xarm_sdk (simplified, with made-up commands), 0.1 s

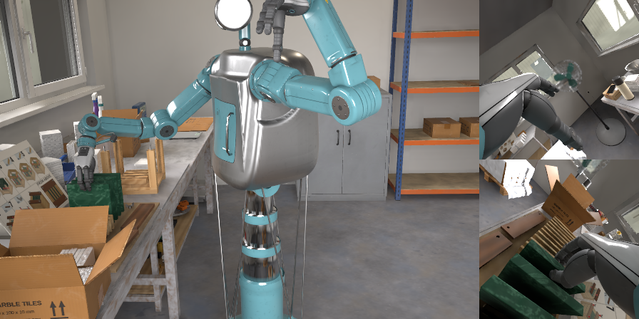R 560 -191 150, 0 0 -100, 44 90 0, 9, tips 15 36 123, 23 60 125, 6 61 124. L 215 563 631, 40 32 -86, -57 -64 -51, 96, tips 15 12 123, 21 -106 124, 4 -106 125. Base. Camera 630 1431 666, -35 -90 -27, -93 37 -3
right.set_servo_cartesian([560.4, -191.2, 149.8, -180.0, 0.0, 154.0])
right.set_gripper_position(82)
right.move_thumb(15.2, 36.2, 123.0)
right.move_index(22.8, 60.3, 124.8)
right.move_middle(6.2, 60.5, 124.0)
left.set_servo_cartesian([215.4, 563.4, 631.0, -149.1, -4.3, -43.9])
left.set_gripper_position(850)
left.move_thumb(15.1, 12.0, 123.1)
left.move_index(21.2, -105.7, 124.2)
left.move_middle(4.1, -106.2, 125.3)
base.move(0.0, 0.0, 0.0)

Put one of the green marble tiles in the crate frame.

right.set_servo_cartesian([560.4, -191.2, 160.7, -180.0, 0.1, 154.0])
right.set_gripper_position(0)
right.move_thumb(18.4, 61.3, 111.8)
right.move_index(21.0, 46.5, 119.8)
right.move_middle(5.5, 48.8, 118.7)
left.set_servo_cartesian([215.2, 563.5, 631.0, -149.1, -4.3, -43.9])
left.move_thumb(15.1, 11.9, 123.1)
base.move(-0.3, -0.1, 0.0)
